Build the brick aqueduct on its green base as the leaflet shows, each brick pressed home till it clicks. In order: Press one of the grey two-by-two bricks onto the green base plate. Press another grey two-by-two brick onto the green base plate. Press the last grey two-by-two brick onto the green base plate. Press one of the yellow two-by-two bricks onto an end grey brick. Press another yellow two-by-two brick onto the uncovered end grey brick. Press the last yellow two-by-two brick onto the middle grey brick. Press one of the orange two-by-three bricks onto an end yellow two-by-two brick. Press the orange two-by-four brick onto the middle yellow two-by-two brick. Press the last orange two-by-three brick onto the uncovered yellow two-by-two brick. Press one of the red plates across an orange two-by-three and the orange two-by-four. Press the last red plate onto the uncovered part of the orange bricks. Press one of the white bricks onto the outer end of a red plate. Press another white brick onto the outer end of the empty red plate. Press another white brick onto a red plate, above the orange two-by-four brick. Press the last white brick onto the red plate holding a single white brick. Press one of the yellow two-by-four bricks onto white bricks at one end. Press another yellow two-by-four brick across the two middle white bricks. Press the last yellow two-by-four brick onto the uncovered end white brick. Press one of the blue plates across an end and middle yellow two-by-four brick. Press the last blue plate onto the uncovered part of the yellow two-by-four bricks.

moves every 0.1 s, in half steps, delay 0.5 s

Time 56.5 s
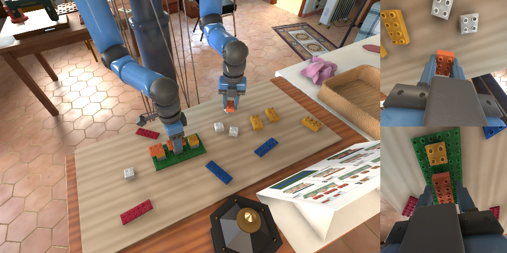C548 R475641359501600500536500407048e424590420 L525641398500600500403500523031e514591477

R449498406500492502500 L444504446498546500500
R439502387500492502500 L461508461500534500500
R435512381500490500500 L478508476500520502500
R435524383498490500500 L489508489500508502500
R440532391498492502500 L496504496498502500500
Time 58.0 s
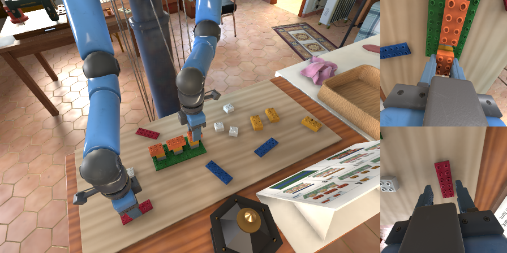C548 R446646306500600501549501413048e427577382 L492639365499600500464500593031e508585443

hold
R500504500 L500500502
R502510500 L500502502
R502518500 L500506502
R500524500 L500506500
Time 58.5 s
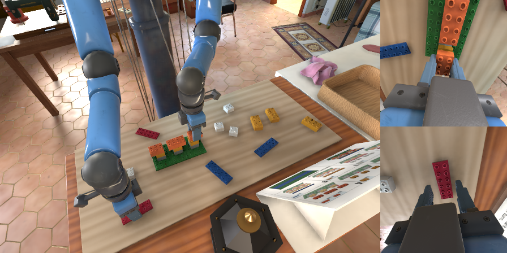C548 R446647305499600500549500413048e428577382 L492639365499600500464500593031e508585443

R500522500 L500506500
R500514500500502498460 L500506500
R500506500500502498460 L500506500
R500502498500500500460 L500508500
L500512500
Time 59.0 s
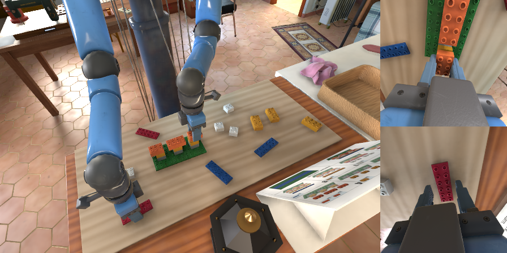C548 R446651305499600500549500413048e428576381 L492640365499600500464500593031e508585443

R502500496500500500464 L500516500
hold
hold
L500506500
R498500502 L500502500
